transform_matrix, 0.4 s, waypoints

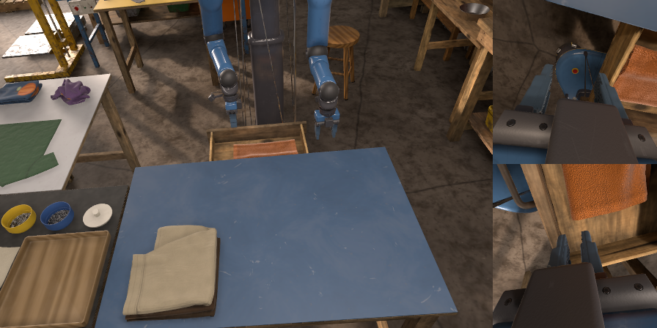R 251 -188 847, 16 0 -99, 99 -1 16, 20. L 386 208 848, 1 1 -100, 4 -100 -1, 60. Base. Camera 1573 -95 1911, -70 -3 -71, 4 100 -8
right matrix: 0.006 0.988 0.155 0.251 1.000 -0.006 0.000 -0.188 0.000 0.155 -0.988 0.847; gripper: 0.020
left matrix: 0.999 0.038 0.007 0.386 0.038 -0.999 0.006 0.208 0.007 -0.006 -1.000 0.848; gripper: 0.060
base: 0.000 0.000 0.000

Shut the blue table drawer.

right matrix: 0.006 0.987 0.158 0.192 1.000 -0.006 0.000 -0.201 0.001 0.158 -0.987 0.832; gripper: 0.000
left matrix: 0.999 0.038 0.007 0.387 0.038 -0.999 0.006 0.209 0.007 -0.006 -1.000 0.847
